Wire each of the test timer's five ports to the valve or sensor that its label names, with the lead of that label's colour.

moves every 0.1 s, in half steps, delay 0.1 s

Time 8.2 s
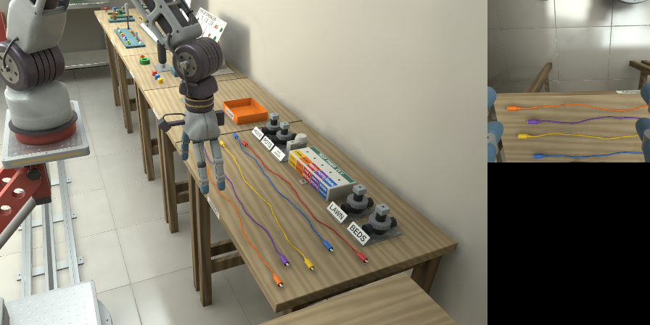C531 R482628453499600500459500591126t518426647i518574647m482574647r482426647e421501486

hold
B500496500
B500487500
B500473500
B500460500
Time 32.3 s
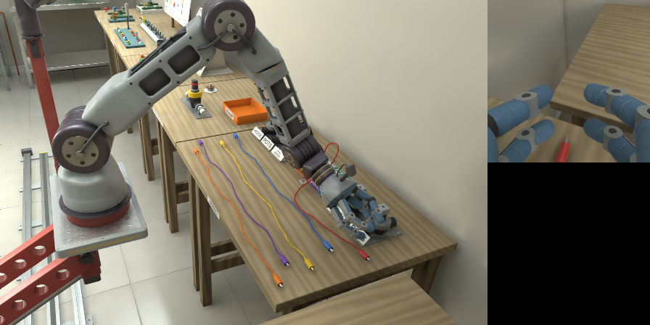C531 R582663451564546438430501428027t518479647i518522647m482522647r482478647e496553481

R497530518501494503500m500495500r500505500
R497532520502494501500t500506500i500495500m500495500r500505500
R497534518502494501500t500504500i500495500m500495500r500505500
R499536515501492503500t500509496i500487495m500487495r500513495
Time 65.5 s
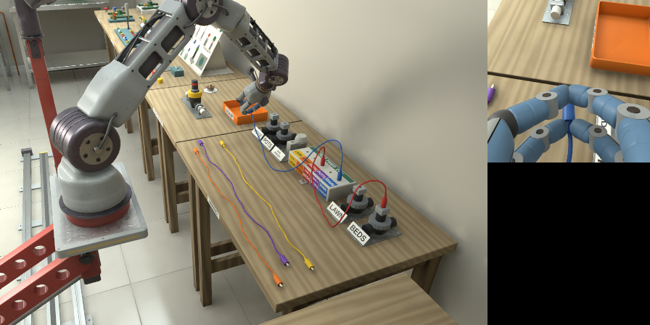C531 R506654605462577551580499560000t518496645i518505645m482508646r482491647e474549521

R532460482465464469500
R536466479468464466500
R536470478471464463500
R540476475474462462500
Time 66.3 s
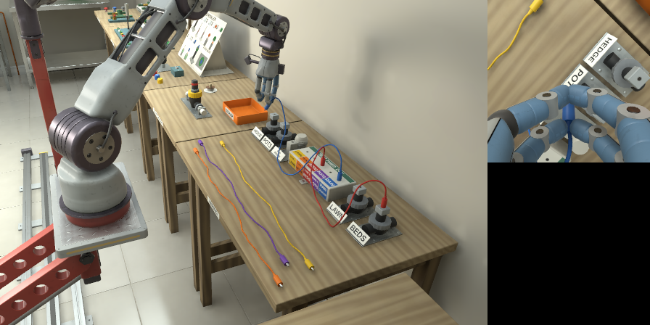C531 R524642594498600502538499593000t518496645i518505645m482508646r482491647e467547526

R550516464487462456500
R552522464489464455500
R559548465492468459500
R557570468496474466500
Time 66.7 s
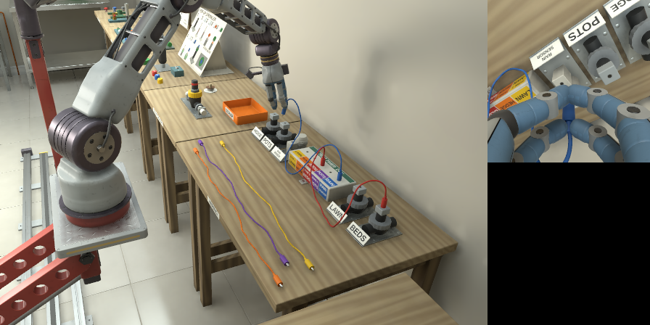C531 R537645586529596497512499599000t518496645i518505645m482508646r482491647e463543525

R540574479498484482500
R521562491500494494500
R508538497
hold
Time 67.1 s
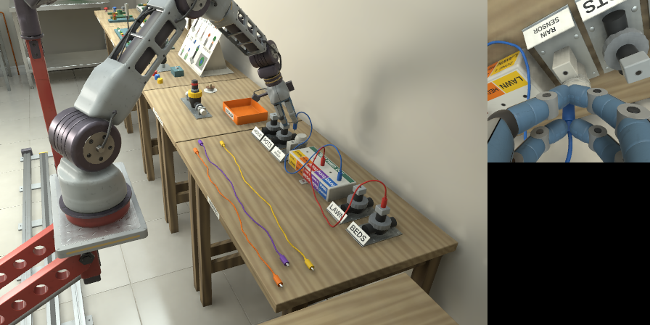C531 R545659583540591500502499600000t518496645i518505645m482508646r482491647e467547526

hold
R500502500
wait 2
R495516496498500499500
R490534494
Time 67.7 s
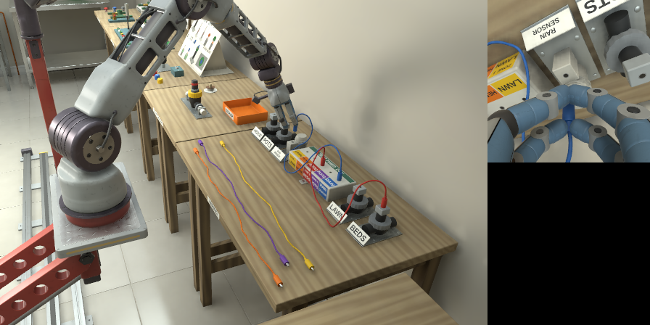C531 R545659583541591500502499600000t518496645i518505645m482508646r482491647e467547526

R491540496
R496532499
R498524499
R500516500
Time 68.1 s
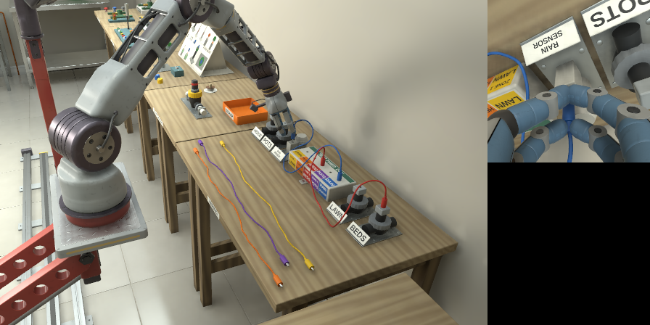C531 R543667582541591499502500600000t518496645i518505645m482508646r482491647e468550528

R500514500
R500516500
R498520499
R500526500
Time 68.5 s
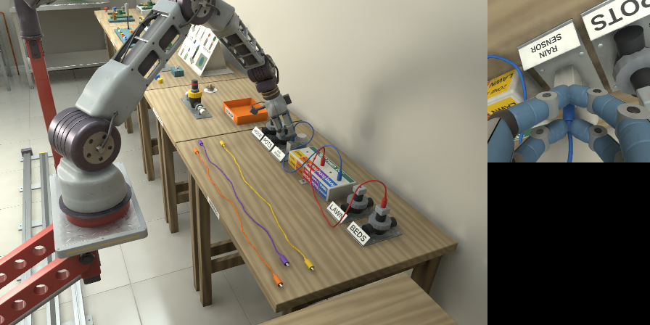C531 R543669582541591499502500600000t518496645i518505645m482508646r482491646e469551529

R501530498
R499532497
R499526497
hold
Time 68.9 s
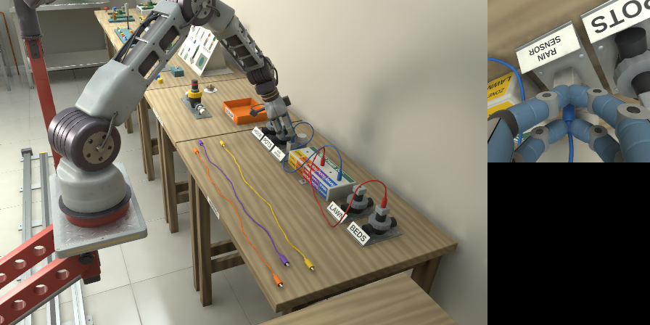C531 R543670582542591500502500600000t518496645i518505645m482508646r482491646e469552529

R501520498
R501514498
R501508498
R501506498
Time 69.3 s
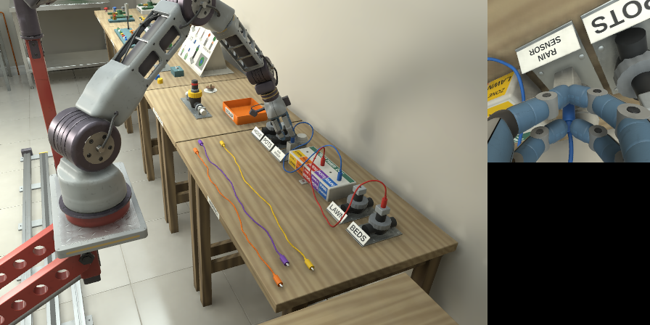C531 R543670582542591499502500600000t518496645i518505645m482508646r482491646e469552529

R501504498
hold
hold
Rt500529479i500459466m500455464r500545464
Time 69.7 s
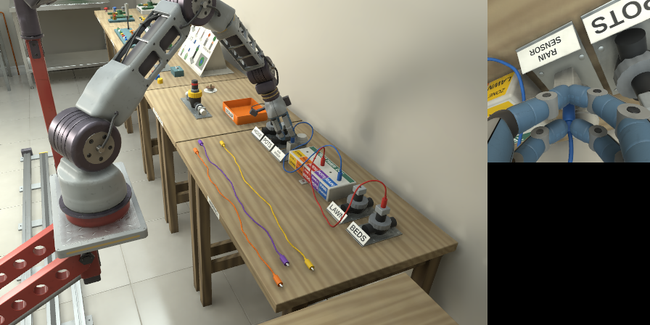C531 R543670582541591499502500600000t518496645i518505645m482508646r482491646e469552529

R501502498t500515491i500476485m500472483r500528483
Rt500496499i500500498m500497497r500503497
R500498500t500495501i500504501m500501500r500499500
R494478500t500493501i500508501m500505500r500495500
R484450498499502502500t500491502i500510502m500509501r500491501
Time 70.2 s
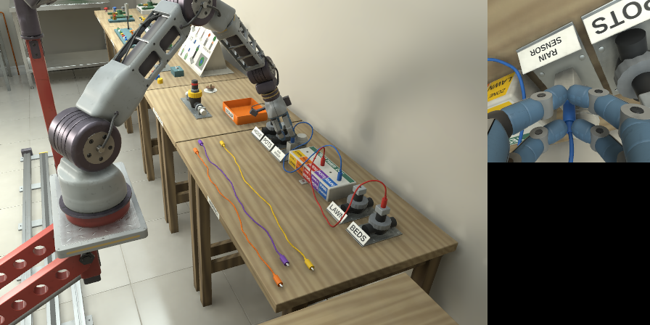C531 R543670582541591499502500600000t518492645i518507645m482510646r482490646e469552529

R465420497499506508500t500491501i500510501m500511500r500490500
R454408497500512517500t500498500i500502501m500502500r500498500
R451416500504520529500t500498500i500503500m500501500r500499500
R452438507506528541500t500496500i500505500m500502500r500497500
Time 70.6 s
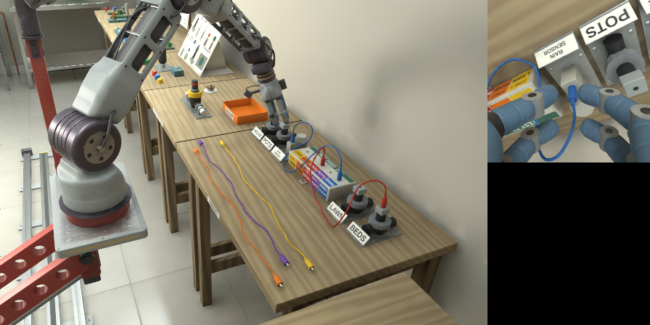C531 R534651582530595497511500599015t518484647i518516647m482517647r482483646e462542523

R453456512508532546500t500494500i500506500m500505500r500495500
R454466514510532547500i500505500r500495500
R453476516514532546500
R452484518517534545500
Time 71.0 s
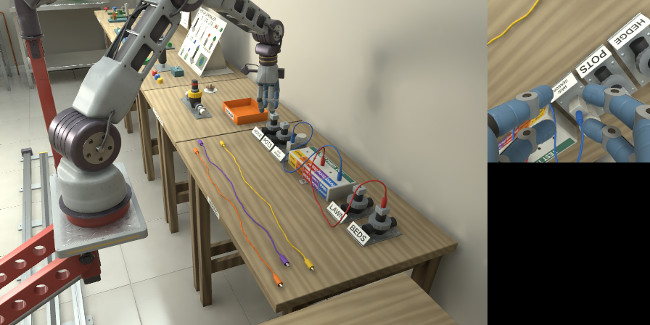C531 R524644584502600499530500595027t518479647i518521647m482521647r482479646e464542522

R452490518520534544500
R454498519520532542500
R455502517523532541500
R455508517525534540500
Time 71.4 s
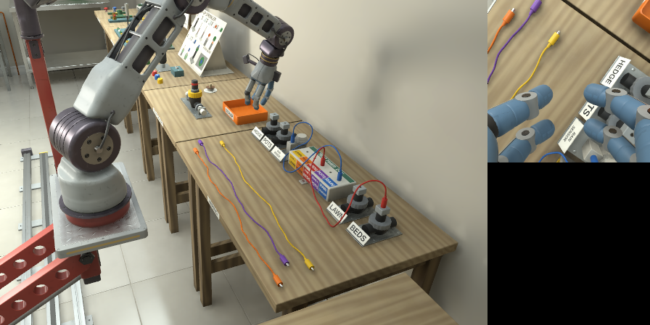C531 R511642589470594518554501584027t518478647i518522646m482522647r482478647e468543519

R456510515530534539500
R456518513531534536500
R458524510532532534500
R459528508535532533500
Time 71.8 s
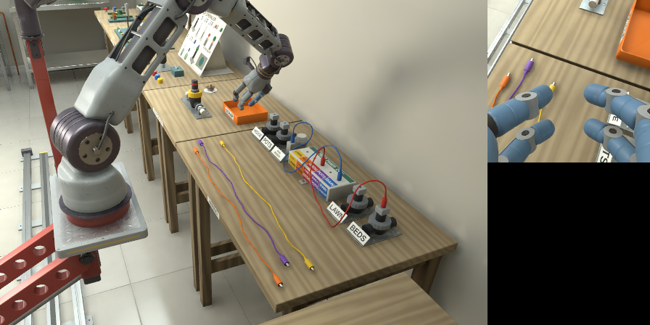C531 R503644592457579543571501570027t518478647i518522646m482522647r482478647e470542516

R460534504536534529500
R459540501537534527500
R456552503538532523500
R454560504535528520500t500502500i500499500m500498500r500502500
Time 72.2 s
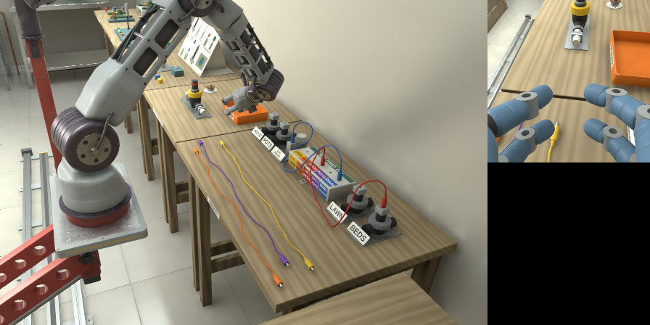C531 R493651594456555571585501552028t518478647i518522646m482522647r482478647e473543513

R455556504524520511500t500505500i500495500m500495500r500505500
R466544504511510504500t500505500
R481524504t500505500i500495500m500495500r500505500
R493510502t500505500i500495500m500495500r500505500
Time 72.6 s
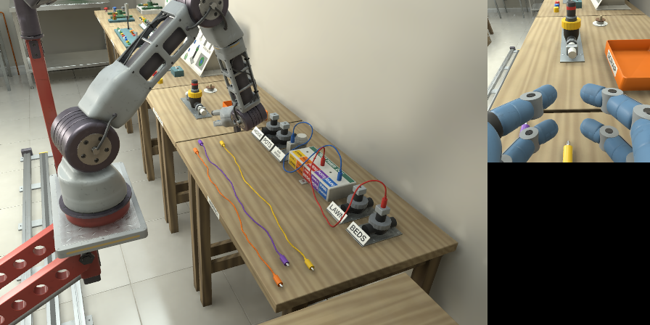C531 R485661595462541583591501541019t518483647i518518647m482518647r482482647e478550518

Rt500504500i500495500m500495500r500505500
Rt500504499i500494498m500493498r500506498
R502502501t500501500i500499500m500499500r500501500
R502514494t500505499i500494498m500493498r500507498
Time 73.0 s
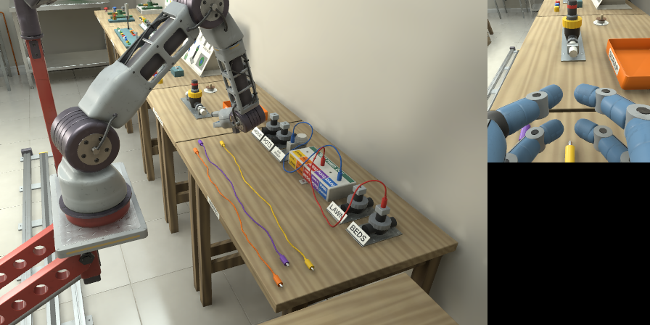C531 R485662595462541583591501541008t518488646i518512646m482512646r482488646e478550518

R504532489501502498500t500512494i500483492m500483492r500517492
R505550482501504498500t500501500i500498500m500498500r500502500
R505564481500504500500t500495501i500505502m500505502r500495502
R506566483t500495502m500506503r500494503
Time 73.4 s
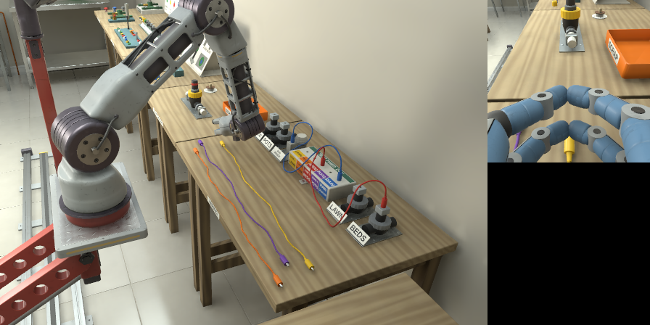C531 R486669593464541584592500540000t518492645i518507644m482507645r482493644e481554519

R504564489500502500500t500497501i500504502
R502550494
R501536498
R498518506
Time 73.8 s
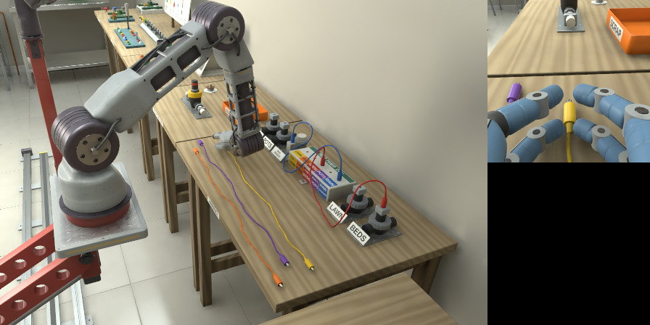C531 R487681591464540584592500539008t518488646i518512647m482512647r482488647e488564522

R493508512t500501500i500498500m500498500r500502500
R492502514t500504500i500495500m500495500r500505500
R496500511i500495500
R497500507t500504501i500495500m500499500r500501500
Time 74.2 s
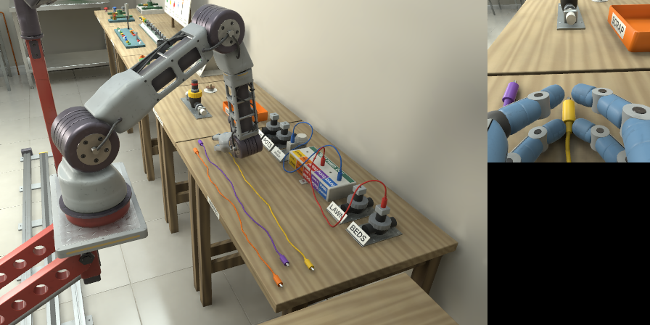C531 R485683593464541584592500539002t518491646i518509647m482510647r482490647e487567524

R498500506t500504500i500495500m500500499r500500499
R499500504t500500499i500498499m500496498r500504498
Rt500509495i500486493m500482492r500517493
Rt500513492i500480488m500476488r500523489
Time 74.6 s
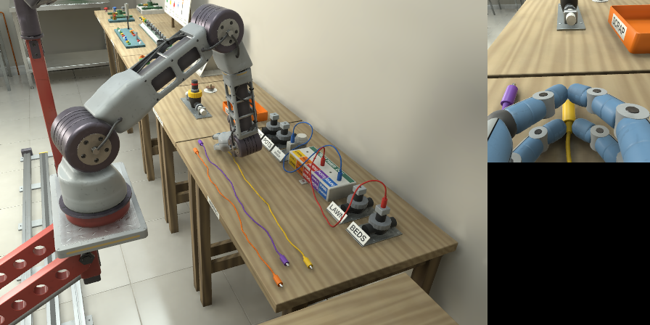C531 R485683594464541584592500539000t518492646i518506647m482510647r482490647e487567525

Rt500524486i500467477m500463476r500536477
Rt500533476i500456460m500452458r500548459
hold
hold
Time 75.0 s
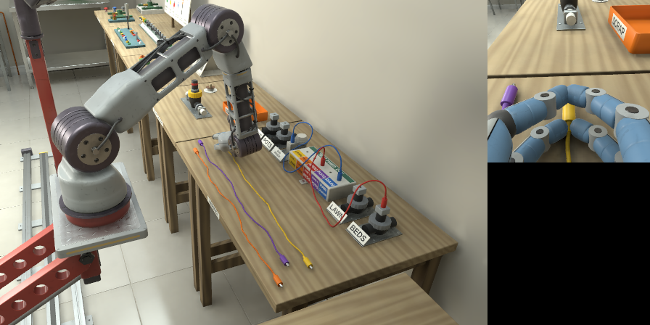C531 R485683594464541584592500539000t518495645i518504645m482508647r482491646e487567525

Rt500531477i500457461
hold
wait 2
R503476497
R507446492
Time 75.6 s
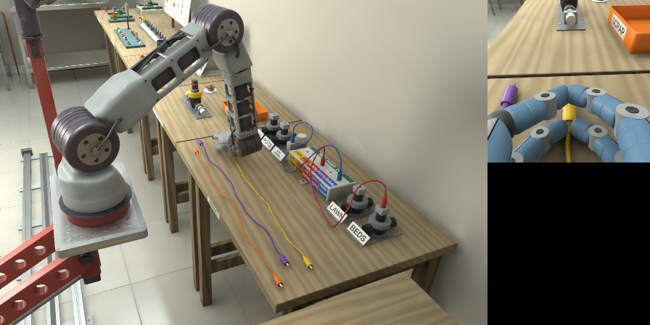C531 R485683594464541584592500539000t518495645i518504645m482508647r482492646e487567525

R516412485493496497500
R526394478483490494500
R532384472473480486500
R537392469464474482500
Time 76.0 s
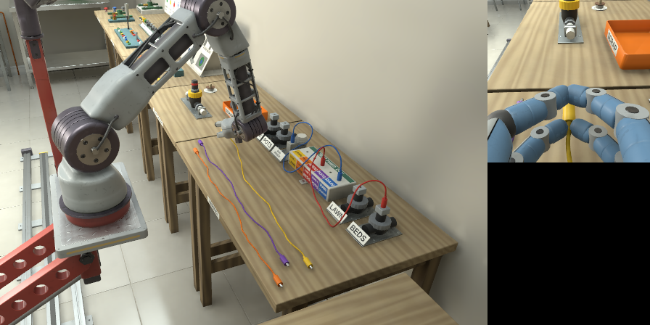C531 R488667591463546581591500542000t518495645i518504645m482508647r482492646e481552517

R542406463460472476500
R549422457457472473500
R556438449458472471500
R561454442461472468500
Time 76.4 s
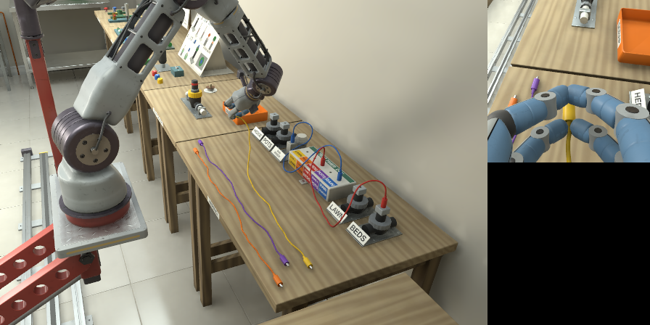C531 R497648582460572557581500558000t518495645i518504645m482508647r482492646e468536507

R566472435462472466500
R567484431462472464500
R568494430465472463500
R568496430466470461500
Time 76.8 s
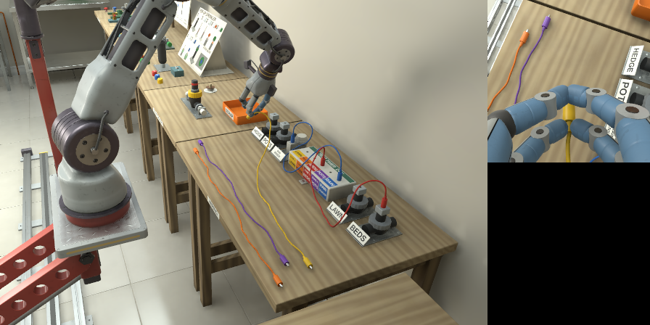C531 R513641566474594524566499575000t518495645i518504645m482508647r482492646e464532504

R571498437468470460500
R578500448471470459500
R587504475472472455500
R590508506475472454500
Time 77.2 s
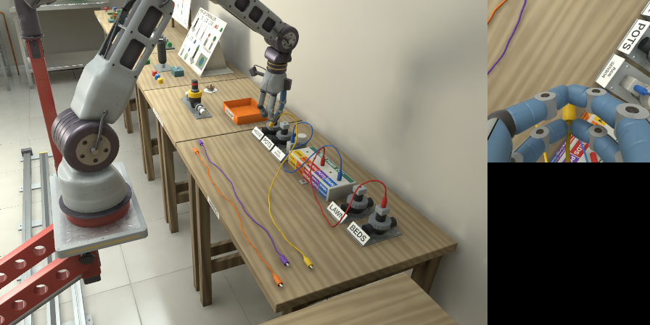C531 R528640554497600503551499586000t518495645i518504645m482508647r482492646e463531504

R586518544479472455500
R581530563482474459500
R571560561487480467500
R558582544491486477500
